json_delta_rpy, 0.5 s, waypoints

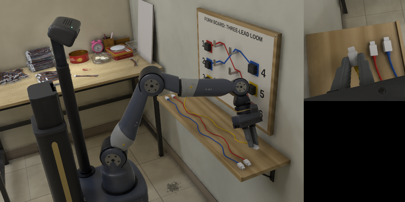R 541 -299 66, -1 -49 -87, -99 -13 9, 15. Base. Camera -173 -1193 844, 30 84 -45, 92 -38 -9

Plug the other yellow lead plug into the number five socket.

{"arm": {"position": {"x": -16.5, "y": 41.2, "z": 66.7}, "rotation": {"roll": -17.0, "pitch": 19.6, "yaw": 18.9}, "grip": 0.00}}
